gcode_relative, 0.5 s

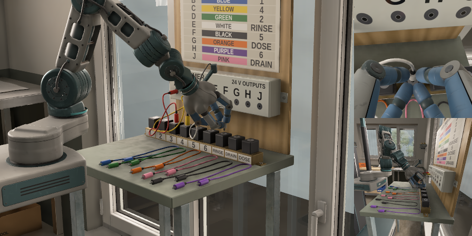R 584 -162 106, 68 -5 -73, -56 -67 -48, 12, tips 0 -19 156, 19 0 156, 0 12 153, -12 0 153. Base. Camera -643 -1367 523, 64 73 -23, 75 -66 -2

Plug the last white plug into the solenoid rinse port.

G91 G1 X-1.0 Y0.0 Z-6.2 A0.0 B0.0 C0.0 S0.0
M100 (thumb) 0.0 1.2 -0.1
M100 (index) -2.5 0.0 -1.5
M100 (middle) 0.0 -3.0 -0.3
M100 (ring) 3.1 0.0 -0.4
